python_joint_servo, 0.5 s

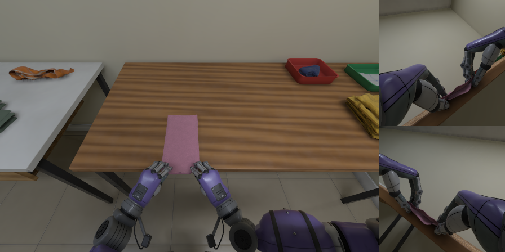R joints 49 45 -95 111 -89 -60 120, 365 -20 7, 72 42 -55, 48 28 83, 1, tips 16 38 127, 21 54 126, 4 54 127, -13 48 122. L joints -8 11 -7 112 -43 26 46, 365 76 7, 72 -41 -55, -48 28 -83, 2, tips 15 -37 126, 21 -55 125, 3 -53 127, -14 -50 123. Torso joints 413. Base. Head 0 52. Camera 167 0 506, 62 0 -78, 0 -100 0
right.servo_j([0.855, 0.789, -1.661, 1.942, -1.562, -1.055, 2.093])
right.gripper.move(0.001)
right.move_thumb(0.016, 0.038, 0.127)
right.move_index(0.021, 0.054, 0.126)
right.move_middle(0.004, 0.054, 0.127)
right.move_ring(-0.013, 0.048, 0.122)
left.servo_j([-0.132, 0.195, -0.128, 1.956, -0.752, 0.450, 0.800])
left.gripper.move(0.002)
left.move_thumb(0.015, -0.037, 0.126)
left.move_index(0.021, -0.055, 0.125)
left.move_middle(0.003, -0.053, 0.127)
left.move_ring(-0.014, -0.050, 0.123)
torso.move(0.413)
base.move(0.000, 0.000, 0.000)
head.move(0.000, 0.902)

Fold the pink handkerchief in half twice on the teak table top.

right.servo_j([0.858, 0.785, -1.659, 1.934, -1.557, -1.051, 2.097])
right.gripper.move(0.000)
right.move_thumb(0.016, 0.053, 0.122)
right.move_index(0.021, 0.043, 0.122)
right.move_middle(0.004, 0.044, 0.124)
right.move_ring(-0.012, 0.046, 0.121)
left.servo_j([-0.126, 0.195, -0.129, 1.947, -0.752, 0.446, 0.803])
left.gripper.move(0.000)
left.move_thumb(0.022, -0.087, 0.099)
left.move_index(0.019, -0.028, 0.113)
left.move_middle(0.006, -0.034, 0.118)
left.move_ring(-0.011, -0.042, 0.119)
head.move(-0.002, 0.902)
